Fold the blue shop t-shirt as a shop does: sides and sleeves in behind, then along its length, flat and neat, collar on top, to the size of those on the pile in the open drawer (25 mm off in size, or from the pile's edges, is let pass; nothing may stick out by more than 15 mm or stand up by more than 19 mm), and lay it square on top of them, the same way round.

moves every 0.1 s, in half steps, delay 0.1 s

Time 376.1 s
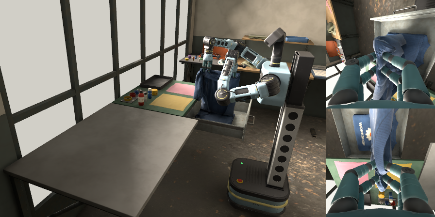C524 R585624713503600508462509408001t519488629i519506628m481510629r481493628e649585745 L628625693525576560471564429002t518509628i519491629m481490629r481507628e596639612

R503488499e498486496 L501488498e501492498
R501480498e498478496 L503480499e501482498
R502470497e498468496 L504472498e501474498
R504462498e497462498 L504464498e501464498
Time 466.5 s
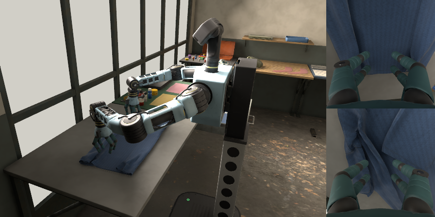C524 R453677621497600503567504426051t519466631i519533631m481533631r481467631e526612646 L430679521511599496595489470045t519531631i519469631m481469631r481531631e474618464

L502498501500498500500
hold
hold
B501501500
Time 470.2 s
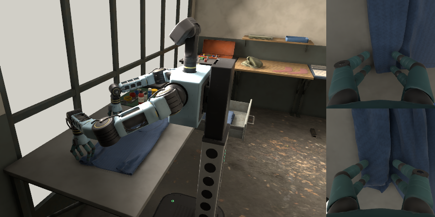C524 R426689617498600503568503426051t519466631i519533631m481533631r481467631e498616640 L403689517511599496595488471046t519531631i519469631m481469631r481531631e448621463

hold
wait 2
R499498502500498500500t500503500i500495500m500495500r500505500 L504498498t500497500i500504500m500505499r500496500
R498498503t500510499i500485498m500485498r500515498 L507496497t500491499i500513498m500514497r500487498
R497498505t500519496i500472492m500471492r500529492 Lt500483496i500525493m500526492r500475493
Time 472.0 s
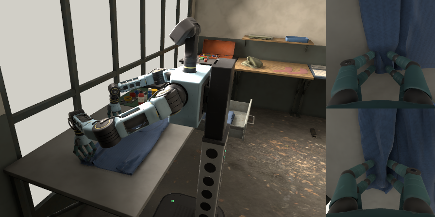C524 R423689620498600503568503427018t519481630i519516630m481516630r481484630e497616638 L406688516511599496595489471019t519519630i519484630m481483630r481516630e449621460

Rt500509497i500487495m500487495r500513495 Lt500493498i500510497m500510497r500491497
R502498501t500502500i500497500m500495499r500505499 Lt500498500i500503500m500502500r500497500
Rt500500501i500500501m500498500r500502500 L503498499t500501501i500498502m500500501r500499501
Rt500499502i500502502m500500501r500500501 Lt500502501i500496502m500499501r500501501
Rt500499501i500503502m500501501r500499501 Li500496502m500499501r500501501
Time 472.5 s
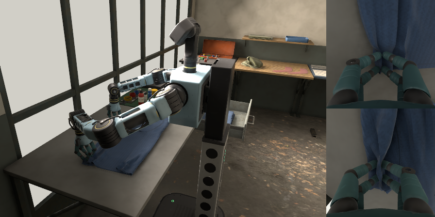C524 R423689620498600503568503427003t519488630i519507628m481509629r481491629e497616638 L406688516511599496595488471004t519512629i519492628m481491629r481509629e449621460

Rt500499501m500501501r500499501 Lt500501501m500498501r500502501
Ri500502501m500501501r500499501 Lt500501501i500497501m500498501r500502501
Ri500502501m500501501r500499501 Li500498501m500498501r500502501
Rm500501501r500499501
Ri500502501m500501501 Li500499501r500502501
Rt500499501
Rr500499500 Lm500499501
Lt500501500i500499500
Rt500499500i500502500m500502500r500498500 L503500499i500498500m500498500r500502500
Ri500503501m500503501r500497501 L503502499t500502500i500497500m500498500r500503500
Rt500498500i500505501m500504501r500496501 L503504499t500502501i500496501m500497501r500503501
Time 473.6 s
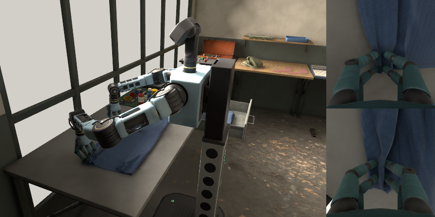C524 R423689620498600503568503427010t519485631i519512631m481512631r481488630e497616638 L406688516511599496595488471011t519515630i519488631m481487631r481513631e449621460

Rt500505500i500496500m500496500r500503500 L503504499t500497501i500504501m500504501r500496501
Rt500505500i500495500r500504500 Li500504500r500496500
Rt500505500m500494500 Lt500495500i500505500m500506500r500495500
Rt500505500i500495500m500495500r500504500 Lt500494500i500506500m500506500r500495500
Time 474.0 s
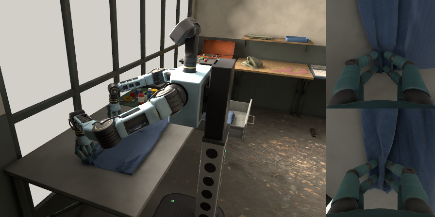C524 R423689620498600503568503427005t519489631i519510631m481510631r481489631e497616638 L406689516511599496595488471008t519513631i519489631m481489632r481511631e449621460

Rt500505500i500495500m500495500r500504500 L500500500t500494500m500506500r500495500
Rt500505500i500495500m500494500r500505500 Lt500494500i500506500m500506500r500495500
Rt500507499i500493499m500494499r500505500 Lt500493499i500507499m500507499r500494499
Rt500504499i500494499m500492499r500506500 Lt500497499i500508499m500508499r500492499
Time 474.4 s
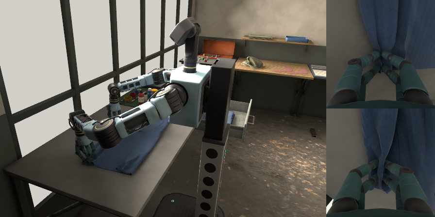C524 R423689620498600503568503427001t519492633i519509633m481508633r481490632e497616638 L406689516511599497595489471002t519509633i519491633m481493633r481509633e449621460

Rt500502499i500497499r500508499 Lt500492496i500511495m500511495r500490496
Rt500509496i500488495m500489495r500511495 Lt500480490i500528484m500527484r500473485
Rt500521489i500472483m500472482r500527483 Lt500470482i500540470m500540469r500460470
Rt500530481i500460469m500460467r500540469 Lt500467478i500544463m500544461r500456463
Rt500533478i500456463m500456462r500544464
Rr500543464
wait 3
R502494501 L503498499
R502490501499498502500 L503496499502500501500
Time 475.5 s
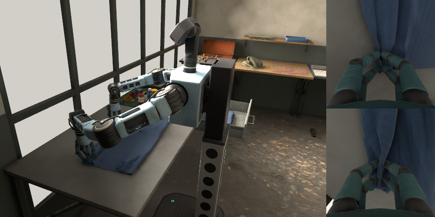C524 R423689620498600503568503427000t519492632i519508633m481507633r481491633e497616638 L406689516511599497595489471000t519508632i519492633m481493633r481509633e449621460

R502484501 L503492499
R503482502499496502500 L502488501502502501500
R502478504500496500500 L502484501
R501476506500496500500 L499482502
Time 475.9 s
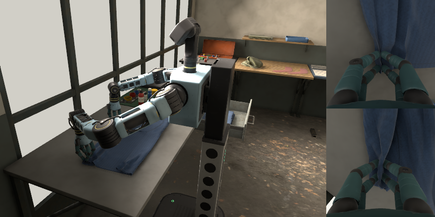C524 R423686621497600502569504428000t519492632i519508633m481507633r481491633e497615639 L406687516510599497595489470000t519507632i519492633m481493633r481509633e449621459

R500474507500494500500 L498480503499502502500
R502472508500494500500 L498480503
R500470510500494500500 L497480505
R499470512500494500500 L495480504500502500500
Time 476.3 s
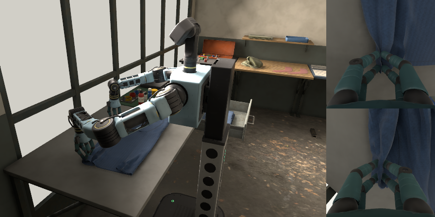C524 R423682622497600502572503430000t519492632i519508633m481507633r481491633e498613640 L405684516510599497595490469000t519507632i519492633m481493633r481509633e449620459

R498470513500494500500 L492482504
R500468514500492500500 L492482504
R499468516500492500500 L491484506
R499470516500492500500 L489484505499502497500
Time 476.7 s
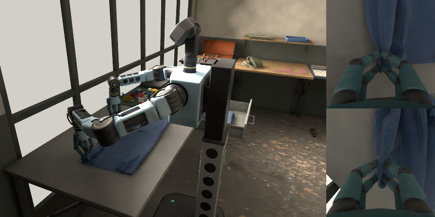C524 R422677624497600502574503433000t519492632i519508633m481507633r481491633e498611641 L404682517510599497594489469000t519507632i519492633m481493633r481509633e448619460

R499472516500492500500 L488486507
R498474518 L488486507
R498476518500494500500 L488488507498502499500
R499478516500494500500 L489490505
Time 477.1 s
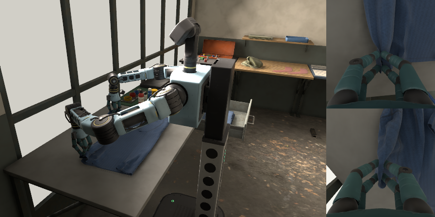C524 R421673627497600502577503436000t519492632i519508633m481507633r481491633e498609642 L402680518511599497594488468000t519507632i519492633m481493633r481509633e447619463

R498480513500494500500 L489492505499502497500
R499482512 L492492504499500497500
R499488509500496500500 L493494503
hold
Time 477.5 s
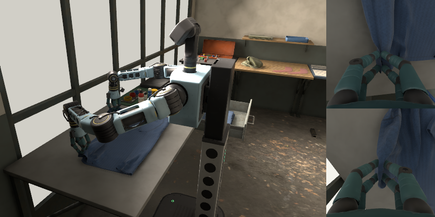C524 R421671629497600502578503438000t519492632i519508633m481507633r481491633e498608642 L400679519513599496594486468000t519507632i519492633m481493633r481509633e446618465

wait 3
R503498499
hold
hold
R501496503502500501500 L499498502
R498494506 L498498503
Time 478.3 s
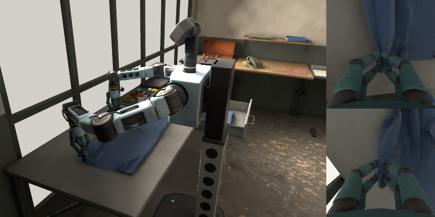C524 R421670629497600502579503438000t519492632i519508633m481507633r481491633e498608642 L400679519513599496594486468000t519507632i519492633m481493633r481509633e445618466

R494492508502498504500 L494498506
R493490510502496504500 L492500504499502502500
R492488512504496505500 L489500505
R492488512 L488500504501500503500
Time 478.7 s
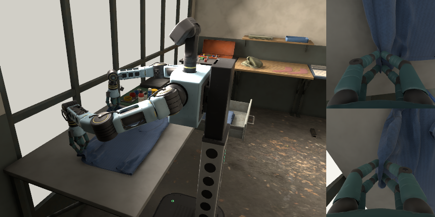C524 R419669631495600503580505440000t519492632i519508633m481507633r481491633e498607642 L398679520513599496593487467000t519507632i519492633m481493633r481509633e445618467

R489488512504498505500 L487498505501500503500
R488488514504496505500 L487498505
R487488513506496506500 L486498507501500503500
R485488514506496506500 L484500506501500503500
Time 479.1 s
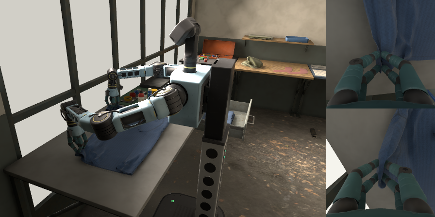C524 R417667633493600505580509441000t519492632i519508632m481507633r481491633e497607641 L396679521512599496594488467000t519507632i519492633m481493633r481509633e444618470

R485490514506496506500 L484500506502500504500
R485490514506498506500 L484500506
R485492514506498509500 L484500506501500506500
R485494514506498509500 L485500504
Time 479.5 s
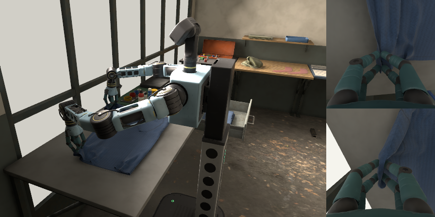C524 R414666635490599508581513443000t519492632i519508632m481507633r481491633e496606641 L393679522510599497594489467000t519507632i519492633m481493633r481509633e444618472

R485494514506498509500 L487500505
R485496514504498508500 L487502505501500503500
R487496513504498508500 L487504505502500504500
R485496512504498508500 L488504504
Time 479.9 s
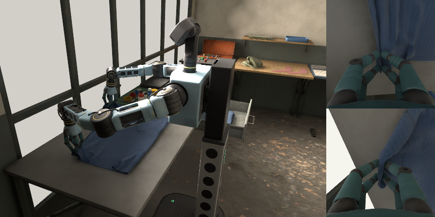C524 R412665638485598510581518444000t519492632i519508632m481507633r481491633e496606640 L390679523508600497594491467000t519507632i519492633m481493633r481509633e443618474

R486496510507498507500 L488504504501500506500
R489496509507498507500 L491504503
R490498508506498506500 L491506503
R490498508504500508500 L491506503502500504500
